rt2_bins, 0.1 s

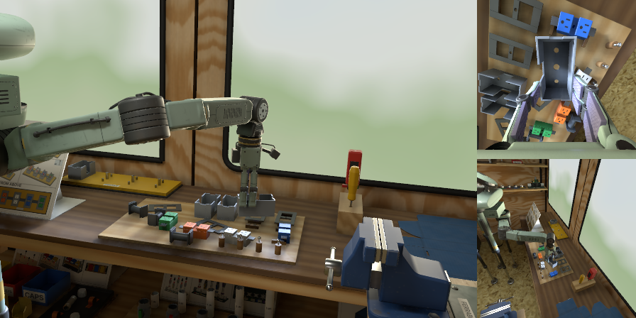R 703 -378 119, -1 1 -100, -80 -60 0, 53. Base. Camera -356 -970 529, 84 49 -24, 52 -86 4

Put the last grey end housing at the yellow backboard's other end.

0 130 134 128 128 128 132 161 128 128 128
